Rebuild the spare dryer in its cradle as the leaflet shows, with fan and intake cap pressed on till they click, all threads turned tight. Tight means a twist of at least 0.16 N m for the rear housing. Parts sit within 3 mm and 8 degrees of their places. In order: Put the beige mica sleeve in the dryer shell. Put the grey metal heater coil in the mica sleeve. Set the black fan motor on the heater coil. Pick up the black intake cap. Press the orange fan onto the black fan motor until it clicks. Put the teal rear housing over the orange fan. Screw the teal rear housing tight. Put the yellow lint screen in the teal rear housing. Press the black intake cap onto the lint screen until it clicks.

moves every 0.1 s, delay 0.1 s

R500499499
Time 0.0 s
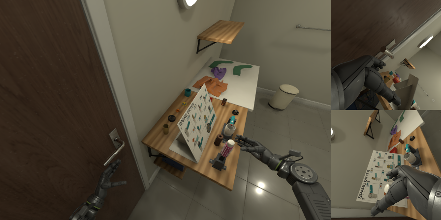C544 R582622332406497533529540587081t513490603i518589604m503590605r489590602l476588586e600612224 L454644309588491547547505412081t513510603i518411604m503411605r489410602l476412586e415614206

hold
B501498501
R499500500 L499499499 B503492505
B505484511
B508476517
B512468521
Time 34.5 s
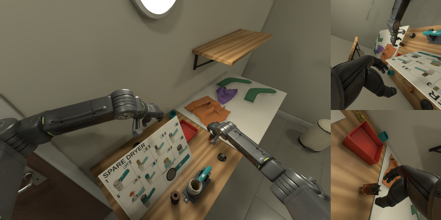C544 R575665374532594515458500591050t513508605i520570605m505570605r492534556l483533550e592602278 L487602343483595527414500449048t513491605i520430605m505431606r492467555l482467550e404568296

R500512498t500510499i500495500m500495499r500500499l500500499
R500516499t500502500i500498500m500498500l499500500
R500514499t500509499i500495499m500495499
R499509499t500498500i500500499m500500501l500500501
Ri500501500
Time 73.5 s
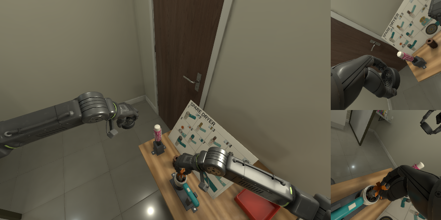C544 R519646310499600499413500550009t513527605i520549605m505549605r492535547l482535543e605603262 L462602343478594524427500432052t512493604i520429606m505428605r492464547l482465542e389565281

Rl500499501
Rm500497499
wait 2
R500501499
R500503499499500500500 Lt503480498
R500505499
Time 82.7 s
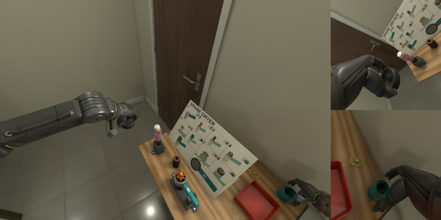C544 R644666296500600500549500587076t512495604i520584605m505584605r492534555l482533549e599609211 L462602343478594524427500432052t512493605i520429606m505429605r492464547l482465542e389565282

R510508504500505499500
R504506501
hold
hold
hold
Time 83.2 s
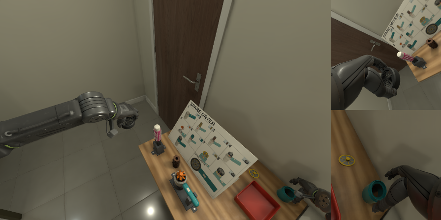C544 R647669297500600500552500585076t512495604i520584605m505584605r492534555l482533549e599610214 L462602343478594524427500432052t512493605i520429606m505429605r492464547l482465542e389565282

R499505499t501503500i500498500m500497500
R499511500t501503501i500499500m500499500
R499516500t501508501i500497500m500496500r500500498l501500499
R499517499t500501500i500499500m500500499r500501500l501500501
R500515499t500504500i500498500m500498500r500500499l501500500
R500512499t500498499r500500501l500500501
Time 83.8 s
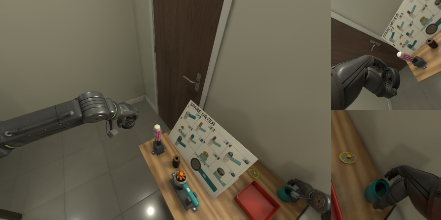C544 R647674297500600500553500585068t513500605i520581606m505581605r492534555l482533549e598612216 L462602343478594524427500432052t512493605i520429606m505429605r492464547l482465542e389565282

R500508499t500502500i500499500m500497500
R499503499t500498500m500499500
hold
Rm500501500
hold
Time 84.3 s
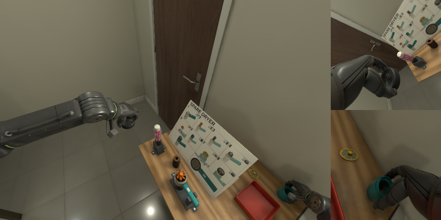C544 R647677297500600500553500585068t513499605i520580606m505580605r492534555l482533550e597612216 L462602343478594524427500432052t512493605i520429606m505429605r492464547l482465542e389565282

Rt500501500i500498500m500497500
Rt500503500i500496500m500495500
Rm500495500
Rt500503500i500496500m500495500
Rt500503500i500496500m500495500
Ri500496500m500495500
Rt500503500i500496500m500495500
